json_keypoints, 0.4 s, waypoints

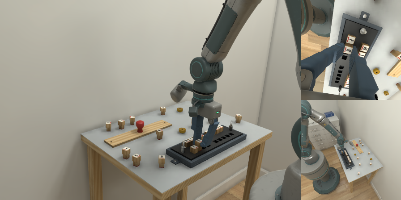R 406 -97 50, 2 0 -100, 99 -11 2, 19. Camera -35 643 494, 63 -70 -34, -74 -67 2
{"arm": {"points": [403.2, -96.4, 169.9, 386.9, -94.7, 49.5, 425.2, -99.1, 50.4]}}

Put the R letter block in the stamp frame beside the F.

{"arm": {"points": [403.1, -96.7, 163.1, 396.0, -96.0, 42.9, 415.9, -98.3, 43.3]}}
